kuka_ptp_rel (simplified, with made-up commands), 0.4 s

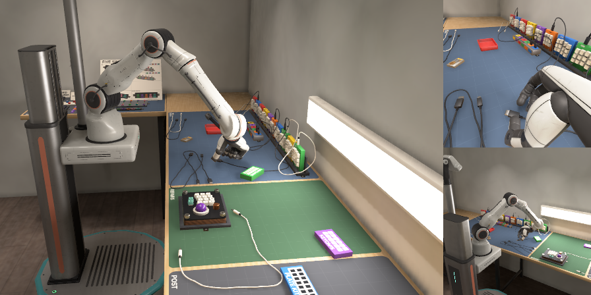R joints 28 44 95 23 83 -118, 542 -70 18, -39 34 -86, 66 75 1, 13, tips 24 42 155, 24 92 156, 9 61 105, -14 57 94, -30 55 84. Torso joints 498. Base. Camera 350 -1652 659, 12 93 -35, 99 -12 1

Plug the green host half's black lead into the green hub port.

PTP_REL {A1 -0.24, A2 1.57, A3 0.35, A4 1.06, A5 -2.19, A6 -0.98}
GRIP(13.2)
